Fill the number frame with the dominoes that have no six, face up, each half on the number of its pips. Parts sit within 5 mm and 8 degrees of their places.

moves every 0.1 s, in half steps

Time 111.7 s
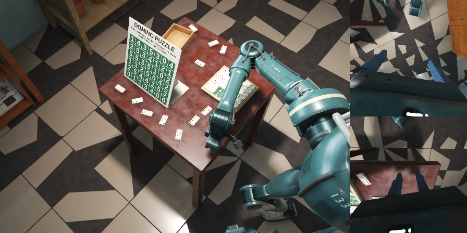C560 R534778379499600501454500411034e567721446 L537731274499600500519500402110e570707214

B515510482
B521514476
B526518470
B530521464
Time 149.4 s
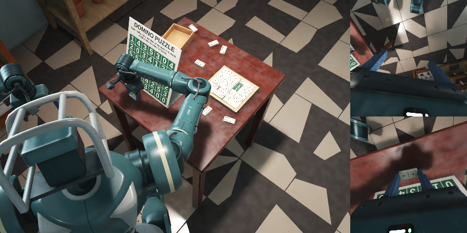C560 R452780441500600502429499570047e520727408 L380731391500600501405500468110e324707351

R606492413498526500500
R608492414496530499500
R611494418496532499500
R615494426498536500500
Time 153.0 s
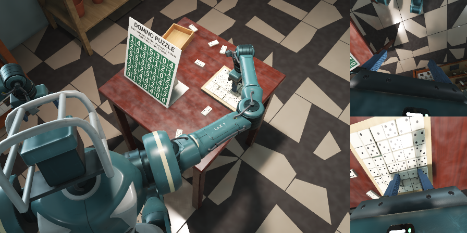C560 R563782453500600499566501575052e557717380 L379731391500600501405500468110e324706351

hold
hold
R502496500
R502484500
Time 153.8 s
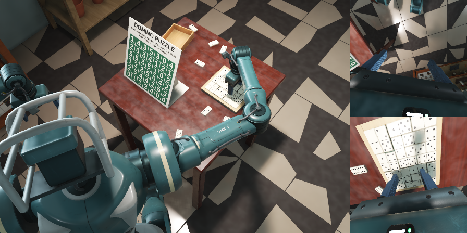C560 R558777446501600499566500575058e561714374 L380731391500600501405500468110e324706351

R441452427
R439448425
R439448425500500502500
R439448425
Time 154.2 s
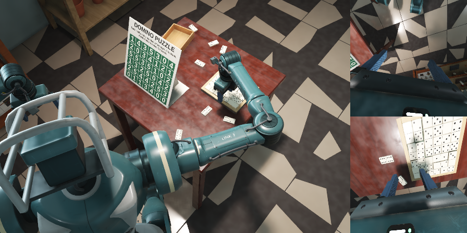C560 R545766430501600500566499575058e566706361 L379731391500600501405500468110e324706351

R437446424e513480452
R437446424500500502500e511486453
R446452432e506488462
R459464448e504492474
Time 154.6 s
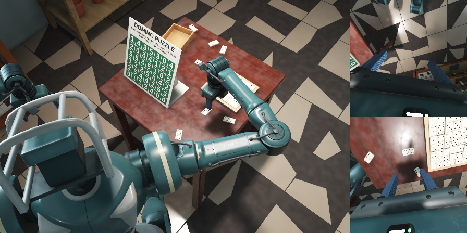C560 R533756416501600500566499575058e568703351 L379731391500600501405500468110e324707351

R473478467e504500484
R487490485e502500492
hold
R500500500
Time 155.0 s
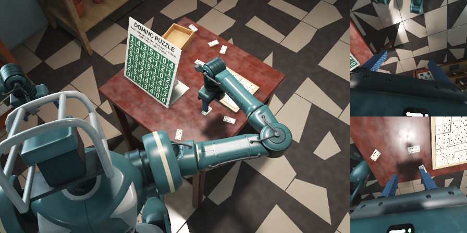C560 R530754412500600500566500575058e569702349 L380731391500600501405500468110e324707351

hold
hold
hold
hold
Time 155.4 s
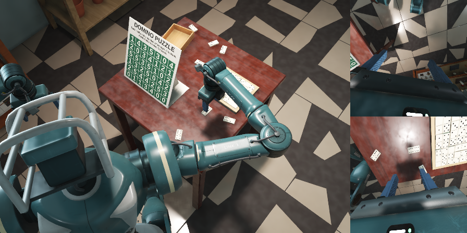C560 R530754413500600500566500575058e569702349 L380731391500600501405500468110e324707351

hold
hold
hold
hold
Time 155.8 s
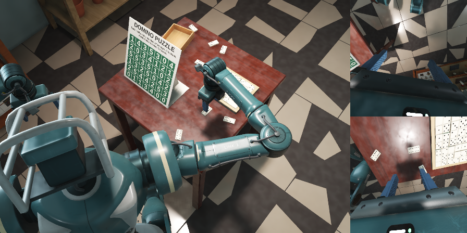C560 R530754413500600500566500575058e569702349 L379731391500600501405500468110e324707351

done
